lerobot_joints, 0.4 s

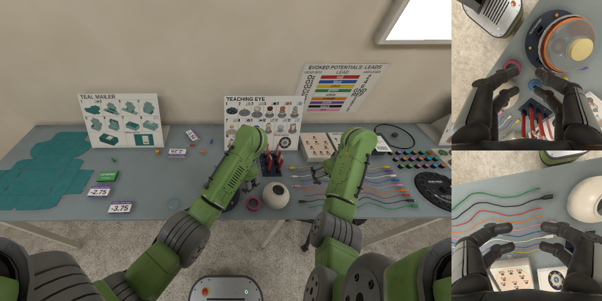R joints 28 6 48 58 121 147 10, 497 -422 126, 0 0 -100, 12 99 0, 40, tips 18 -28 131, 18 28 131, -18 28 131, -18 -28 131. L joints -35 1 65 46 119 148 14, 465 -72 163, 0 1 -100, 78 63 1, 25, tips 18 21 146, 18 -20 146, -18 -21 146, -18 21 146. Torso joints 808. Base. Head 0 50. Camera 111 -3 791, 64 0 -77, 0 -100 0
{"right_j1.pos": 28.3, "right_j2.pos": 5.8, "right_j3.pos": 48.2, "right_j4.pos": 58.1, "right_j5.pos": 121.1, "right_j6.pos": 146.7, "right_j7.pos": 9.7, "right_grip.pos": 32, "right_thumb_x.pos": 18.4, "right_thumb_y.pos": -28.0, "right_thumb_z.pos": 130.6, "right_index_x.pos": 18.4, "right_index_y.pos": 28.3, "right_index_z.pos": 130.7, "right_middle_x.pos": -18.4, "right_middle_y.pos": 28.0, "right_middle_z.pos": 130.8, "right_ring_x.pos": -18.4, "right_ring_y.pos": -28.0, "right_ring_z.pos": 130.8, "left_j1.pos": -35.2, "left_j2.pos": 1.2, "left_j3.pos": 65.3, "left_j4.pos": 46.0, "left_j5.pos": 119.3, "left_j6.pos": 147.9, "left_j7.pos": 14.0, "left_grip.pos": 20, "left_thumb_x.pos": 18.2, "left_thumb_y.pos": 20.6, "left_thumb_z.pos": 146.3, "left_index_x.pos": 18.4, "left_index_y.pos": -20.4, "left_index_z.pos": 146.3, "left_middle_x.pos": -18.4, "left_middle_y.pos": -20.7, "left_middle_z.pos": 146.3, "left_ring_x.pos": -18.4, "left_ring_y.pos": 21.1, "left_ring_z.pos": 146.0, "t1.pos": 808.4, "forward.pos": 0.0, "left.pos": 0.0, "turn_left.pos": 0.0, "pan.pos": 0.0, "tilt.pos": 50.0}

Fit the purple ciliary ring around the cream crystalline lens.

{"right_j1.pos": 28.3, "right_j2.pos": 5.8, "right_j3.pos": 48.0, "right_j4.pos": 58.4, "right_j5.pos": 121.2, "right_j6.pos": 146.3, "right_j7.pos": 10.0, "right_grip.pos": 32, "right_thumb_x.pos": 18.4, "right_thumb_y.pos": -28.2, "right_thumb_z.pos": 131.0, "right_index_x.pos": 18.4, "right_index_y.pos": 28.2, "right_index_z.pos": 130.8, "right_middle_x.pos": -18.4, "right_middle_y.pos": 28.0, "right_middle_z.pos": 130.9, "right_ring_x.pos": -18.4, "right_ring_y.pos": -27.9, "right_ring_z.pos": 130.9, "left_j1.pos": -40.3, "left_j2.pos": 4.2, "left_j3.pos": 54.9, "left_j4.pos": 46.2, "left_j5.pos": 130.9, "left_j6.pos": 132.6, "left_j7.pos": -0.8, "left_grip.pos": 25, "left_thumb_x.pos": 18.2, "left_thumb_y.pos": 26.1, "left_thumb_z.pos": 146.3, "left_index_x.pos": 18.4, "left_index_y.pos": -25.9, "left_index_z.pos": 146.3, "left_middle_x.pos": -18.4, "left_middle_y.pos": -26.2, "left_middle_z.pos": 146.3, "left_ring_x.pos": -18.4, "left_ring_y.pos": 26.1, "left_ring_z.pos": 146.0, "t1.pos": 808.4, "forward.pos": 0.0, "left.pos": 0.0, "turn_left.pos": 0.0, "pan.pos": -0.1, "tilt.pos": 50.0}
